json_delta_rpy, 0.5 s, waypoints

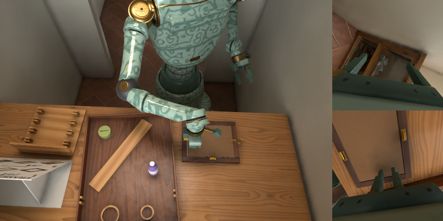R 567 -209 850, 3 4 -100, 91 -41 1, 22. L 295 265 704, 82 2 -57, 57 2 82, 110. Base. Camera 896 -466 1800, -47 19 -86, 39 92 -1

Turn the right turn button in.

{"right": {"position": {"x": 83.1, "y": 44.3, "z": -7.9}, "rotation": {"roll": -0.2, "pitch": -0.4, "yaw": -0.6}}, "left": {"position": {"x": 0.1, "y": 0.2, "z": -0.1}}, "base": {"forward": 0.1, "left": -0.1, "turn_left": 0.0}}
